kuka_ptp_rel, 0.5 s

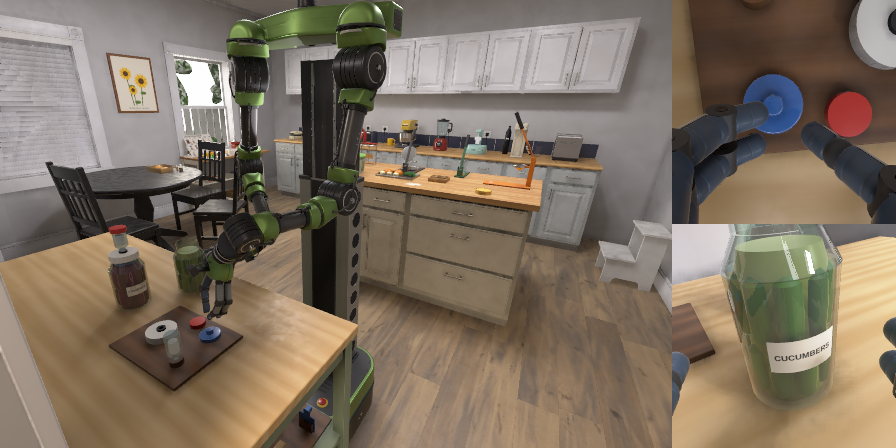R joints -57 -27 87 -108 -49 -140, 383 -148 942, 86 -48 -17, -49 -87 0, 125, tips 0 -72 146, 12 70 147, -12 70 147. L joints -10 7 86 41 -78 81, 563 67 938, 31 -5 -95, -15 -99 0, 21, tips 0 20 145, 12 -18 146, -12 -18 146. Torso joints 793. Base. Camera 998 704 1438, -80 -49 -35, -52 85 1

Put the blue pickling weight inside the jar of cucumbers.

R: PTP_REL {A1 18.38, A2 2.71, A3 -3.48, A4 -21.14, A5 12.66, A6 14.63}
R: GRIP(111.5)
R: SET_thumb({thumb_x 0.0, thumb_y 3.7, thumb_z 0.3})
R: SET_index({index_x 0.0, index_y -3.7, index_z 0.3})
R: SET_middle({middle_x 0.0, middle_y -3.7, middle_z 0.3})
L: PTP_REL {A1 0.51, A2 12.17, A3 -19.58, A4 -0.53, A5 -6.03, A6 4.43}
L: GRIP(21.5)
